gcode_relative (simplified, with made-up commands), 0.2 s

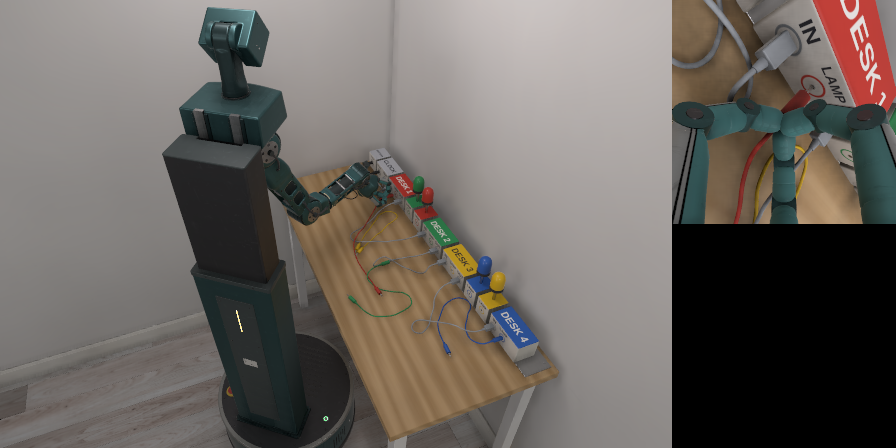R 584 -238 38, 43 -55 -71, -47 -81 35, 0, tips 0 -10 138, 5 3 136, -9 5 138. Base. Camera -925 -587 1287, 70 26 -67, 32 -95 -4

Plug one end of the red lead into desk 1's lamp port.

G91 G1 X3.6 Y-3.7 Z0.0 A0.0 B0.0 C0.0 S10.5
